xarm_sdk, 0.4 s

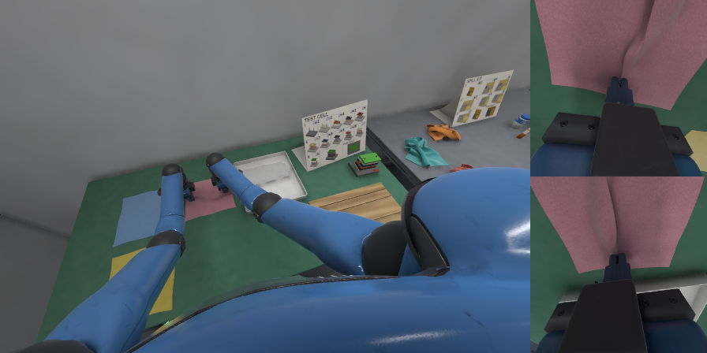R 607 32 838, 0 0 -100, 100 0 0, 2. L 625 210 814, 1 0 -100, -100 0 -1, 2. Base. Head -17 54. Camera 98 -22 1613, 56 -17 -81, -30 -95 0
right.set_servo_cartesian([606.8, 32.5, 838.0, -179.9, -0.2, 90.0])
right.set_gripper_position(20)
left.set_servo_cartesian([625.0, 210.3, 813.5, -179.7, 0.1, -89.8])
left.set_gripper_position(21)
base.move(0.0, 0.0, 0.0)
head.move(-17.3, 54.5)

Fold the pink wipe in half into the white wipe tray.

right.set_servo_cartesian([608.1, 32.2, 839.5, -179.8, -0.2, 90.0])
right.set_gripper_position(0)
left.set_servo_cartesian([625.3, 210.5, 813.2, -179.8, -0.3, -89.8])
left.set_gripper_position(0)
base.move(0.0, 0.1, 0.0)
